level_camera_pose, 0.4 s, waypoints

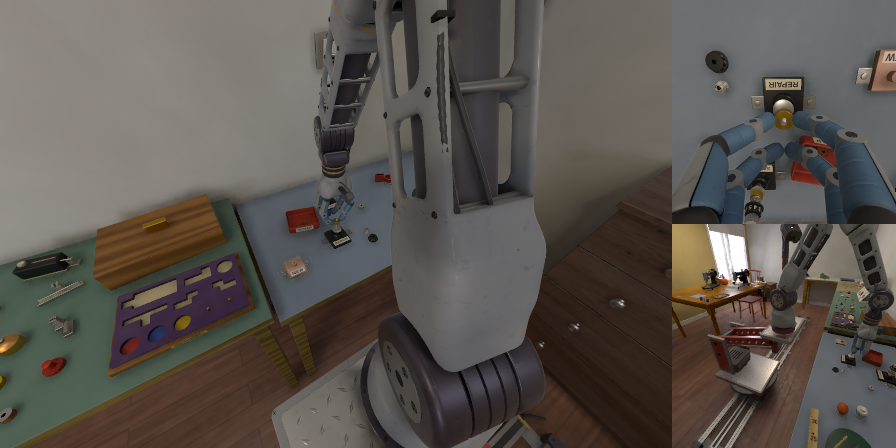R -6 468 505, 0 100 0, -87 0 -50, 17, tips 18 -16 146, 18 17 146, -18 8 144, -18 -8 144. Base. Head -31 45. Camera 549, 0 71 71, 100 0 0
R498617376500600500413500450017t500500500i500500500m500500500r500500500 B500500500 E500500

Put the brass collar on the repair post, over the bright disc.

R498622376500600500414500449003t500505499i500494498 E500499
